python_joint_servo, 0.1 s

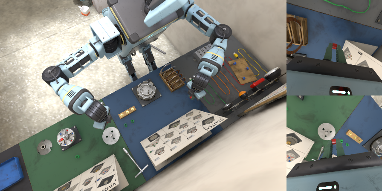R joints 111 87 -73 109 -87 100 -22, 403 -500 176, -1 0 -100, -69 73 0, 14. L joints 116 12 -91 80 -94 86 -26, 552 17 99, 5 -1 -100, 100 -7 5, 14. Torso joints 396. Base. Camera 686 -441 1053, -31 21 -93, 58 82 -1
right.servo_j([1.939, 1.521, -1.279, 1.895, -1.519, 1.748, -0.378])
right.gripper.move(0.014)
left.servo_j([2.026, 0.209, -1.595, 1.389, -1.632, 1.509, -0.459])
left.gripper.move(0.014)
torso.move(0.396)
base.move(0.000, 0.000, 0.000)

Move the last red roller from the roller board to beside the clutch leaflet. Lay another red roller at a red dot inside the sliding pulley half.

right.servo_j([1.914, 1.604, -1.264, 1.813, -1.526, 1.738, -0.459])
right.gripper.move(0.000)
left.servo_j([1.998, 0.074, -1.604, 1.263, -1.628, 1.510, -0.528])
left.gripper.move(0.000)
